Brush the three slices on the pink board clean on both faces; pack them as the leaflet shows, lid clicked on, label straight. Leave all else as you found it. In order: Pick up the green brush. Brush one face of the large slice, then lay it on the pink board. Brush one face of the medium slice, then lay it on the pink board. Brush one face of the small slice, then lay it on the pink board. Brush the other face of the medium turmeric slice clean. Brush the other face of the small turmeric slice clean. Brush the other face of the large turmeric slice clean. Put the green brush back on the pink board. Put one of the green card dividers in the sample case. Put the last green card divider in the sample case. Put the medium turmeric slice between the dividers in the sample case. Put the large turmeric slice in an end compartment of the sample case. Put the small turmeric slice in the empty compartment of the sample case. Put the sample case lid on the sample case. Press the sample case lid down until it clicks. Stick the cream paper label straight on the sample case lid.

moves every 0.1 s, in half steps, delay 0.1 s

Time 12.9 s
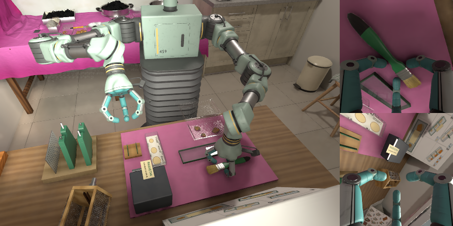C542 R465613369523570433514429431047t500468633i527516632m473516632e386582432 L551668364500600500519500402047t500531632i527485632m473484632e584606427

hold
Ri499499500m501499500 Lt500496500i496502501m504502501
Rt500504499i494496498m506496498
Rt500501500i498499500m502499500
Rt500505497i494496497m506496497 Lt500494500i495502500m504502500
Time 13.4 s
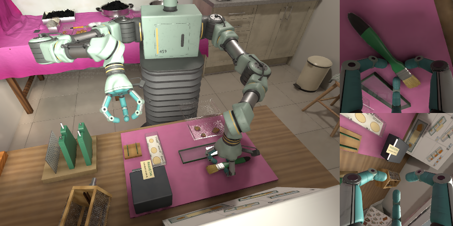C542 R465614369523570433514429431040t500471633i523514631m477514631e386583431 L551668364500600500519500402041t500528632i525486633m475486633e584606427

Rt500499500i502501501m498501501 Li495502500m505502500
Rt500499500 Li495502500m505502500
Rt500498501 Lt500501499i499501499m501501499
Lt500498498i496503497m504503497
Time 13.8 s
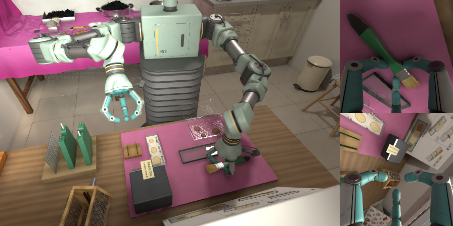C542 R465614368523570433514429431042t500470632i525514632m475514632e386583431 L551668364500600500519500402036t500525633i522487633m477486633e583606427

Lt500495497i493505496m507505496
Lt500494497i492505496m508505496
R514500508503500501500 Lt500494498m507505497
R538508519509500504500 Lt500493498i495504498
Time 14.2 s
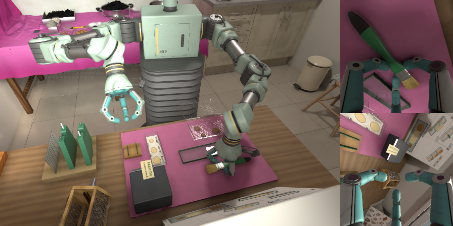C542 R465614368523571433514430431043t500470632i525514632m475515632e386582431 L551669364500600500519500402030t500525631i518488630m480487631e584606427

R569518532516500507500 Lm504506498
R595528543521500508500 Lt500494498i497504499
R609532548526500508500
R613536550529500508500
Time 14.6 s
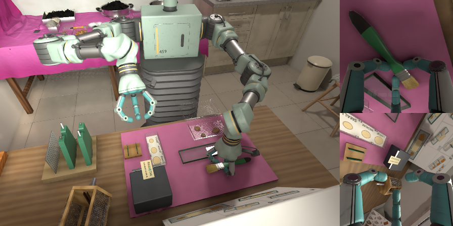C542 R479618375520579442517438423043t500470632i525515632m475515632e399579423 L551668364500600499519499402030t500525632i518489631m481487631e584606427

R614536552530500510500 L502486503t500494497i498505498m503507497
R614536552528500511500 L502462503
R614536552527500509500 L515436512497498499500i500504499m502506498
R614536552527500509500e628512461 L538418531486496497500t500494497i501503500m500505499e570470522
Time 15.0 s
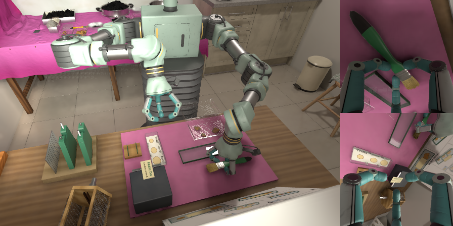C542 R499626384515589456520454414043t500470632i525515632m475515632e420577413 L552664364500600500519499402030t500525632i518489631m480488631e585603427

R612538553529500508500 L565414549478492495500e607476544
R615540553529500508500 L581420563471492495500
R614540552529500508500 L589426565469490496500t500493497i500504499m501506499
R611542551527500509500 L590434566468490494500t500492496i499504498m502507498
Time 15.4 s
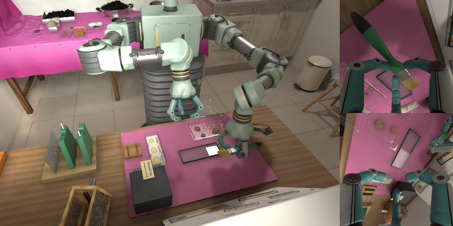C542 R519633394509596472522471407043t500470632i525515632m475515632e443579409 L564650373504599484524483404031t500525632i518489631m480487631e606599438

R609542550527500509500 L590436566468490494500i498505498m503508497
R608544549526500508500e626538509 L590440569468490494500
R606548550528500507500e625546517 L590440569466490495500t500494497i500504499m502506498
R605552548526500508500 L590442569466490495500t500495497i502503500m501505499
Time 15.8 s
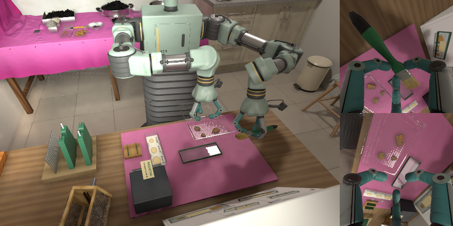C542 R538641403504599488523488404043t500470632i525515632m475515632e465585411 L581640384509593464529463411030t500525632i518489631m480488631e624596454

R589554541523498507500 L583448562469492496500
R564554531515498505500 L569458551475494497500t500493497
R534544517508500502500 L546470537483496499500
R511524507 L522482520
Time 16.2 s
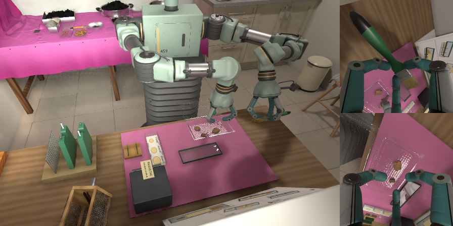C542 R551651409499600499524500403043t500470632i525515632m475515632e481591415 L594632393513586450531449420031t500525632i519489631m480488632e635595471

L504492507497498499500
hold
hold
R499498503
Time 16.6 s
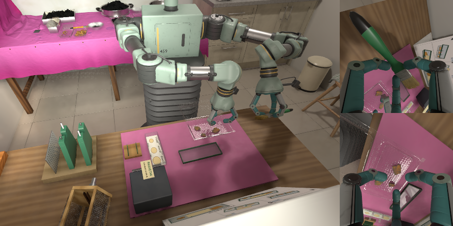C542 R551652409500600500524500403043t500470632i525515632m475515632e481592415 L595631394513585449532448421031t500525632i519489631m480488632e636595472

hold
hold
L497496502
L494496501
hold
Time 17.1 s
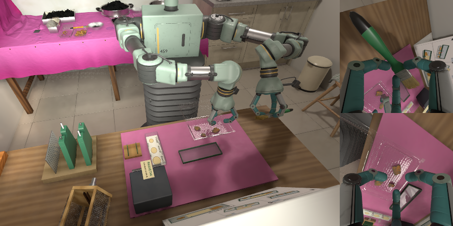C542 R551652409500600500524500403043t500470632i525515632m475515632e481592415 L595631394513585449532448421031t500525632i519489631m480488632e636595472

hold
hold
R492496503502500503500t500497502i505503504m495503504
R488494503504500510500t500493508i513507514m487507514
R479492504507500519500t500479514i515509512m485509512
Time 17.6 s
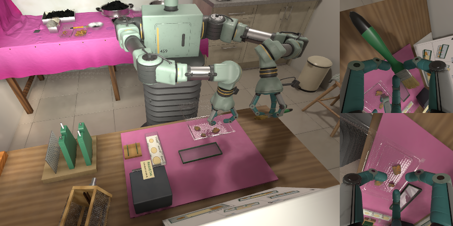C542 R551652409499600500524501403047t500469633i527516634m473516634e482591415 L595631394513585449532448421031t500525632i519489631m480488632e636595472

R474490504508500524500t500474512i520511509m480511509
R471492502508500528500t500476506i518510503m482510503
R470498504508500528500
R473510502508500524500
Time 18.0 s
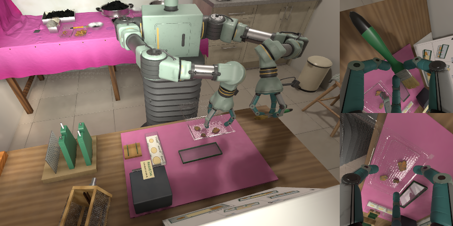C542 R546651409484599505523508403098t500442647i549528646m451528646e487587418 L595631394513585449532448421031t500525632i519489631m480488632e636595472

R479524504506500517500
R487530501504500510500
R493530504
R497526502
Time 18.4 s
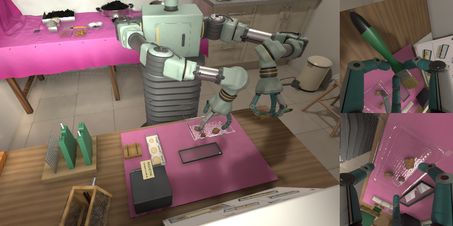C542 R543656409474596508522514403107t500438646i553531646m447531646e490589419 L595631394513585449532448421031t500525632i519489631m480488632e636595472

R498520504
R493512504
R490504506
R486498508
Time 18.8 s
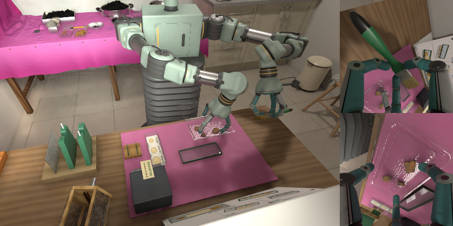C542 R543659410474596508522514403107t500438646i554531646m446531646e489591419 L595631394513585449532448421031t500525632i519489631m480488632e636595472

R486496508
R489494509e498508497
R493490504
R497480502
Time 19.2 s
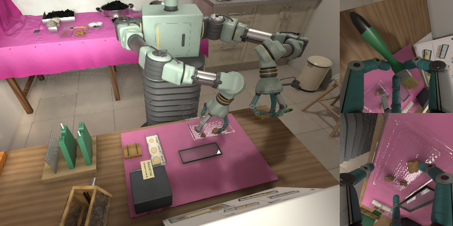C542 R541659411474596508522514403107t500438646i554531646m446531646e487591418 L595631394513585449532448421031t500525632i519489631m480488632e636595472

R500468500
R500456500
R499450503
R497460502
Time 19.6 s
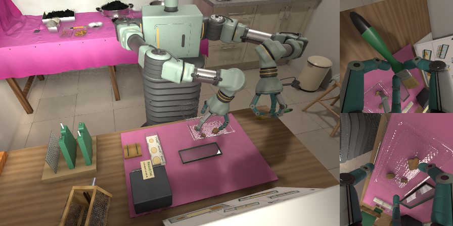C542 R541654411474596508522514403107t500438646i554531646m446531646e487587418 L595631394513585449532448421031t500525632i519489631m480488632e636595472

hold
hold
hold
hold
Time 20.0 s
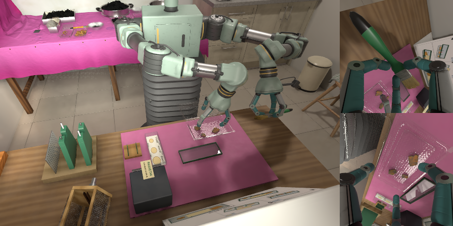C542 R541650411474596508522514403107t500438646i554531646m446531646e487585418 L595631394513585449532448421031t500525632i519489631m480488632e636595472

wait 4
R498490504t500511500i492496500m508496500
R499484503498500497500t500514500i489494500m511494500
R506482501497500492500i489494500m511494500
R509488499495500489500i489494499m511494499
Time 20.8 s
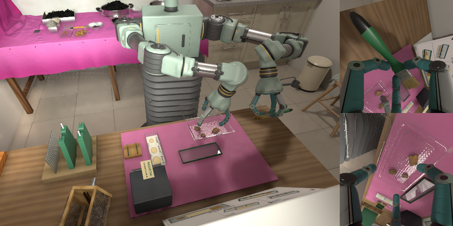C542 R542649411475597508522513403089t500449646i546527646m454527646e486584418 L595631394513585449532448421031t500525632i519489631m480488632e636595472

R513496499496500486500i489494495m511494495
R514502501495500484500t500502500i489494492m511494492
R516508499495500484500t500508496i488493488m512493488
R516512499494500483500t500512491i490494490m510494490
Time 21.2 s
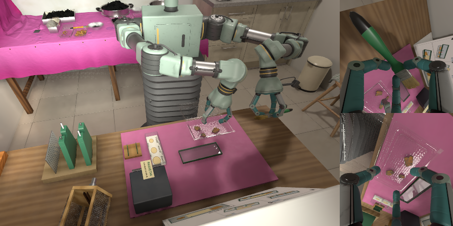C542 R544649410483598505523509403066t500453646i533519641m467519641e484586417 L595631394513585449532448421031t500525632i519489631m480488632e636595472

R516514499494500483500t500512490i492495494m508495494
R516512499494500483500t500513490i498499498m502499498
R513512499495500484500i499499499m501499499
R513510499496500486500t500506500i493496496m507496496
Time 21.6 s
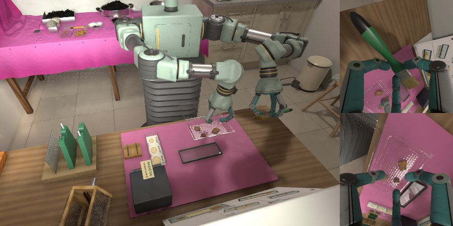C542 R548651410493600502524503403043t500469635i525514633m475514633e481590415 L595631394513585449532448421031t500525632i519489631m480488632e636595472

R510508501498500489500t500493505i499499500m501499500
R507506500497500492500t500497500
R503502501t500504496i500500501m500500501
Rt500506496i501501501m499501501
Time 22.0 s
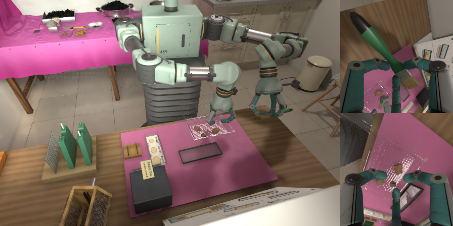C542 R550653409499600500524500403041t500467636i523513632m477513632e480592415 L595631394513585449532448421031t500525632i519489631m480488632e636595472

Rt500504498
hold
hold
R498518501500492500500t500497500i503502500m497502500e507524503
R499540503500486500500e505534504
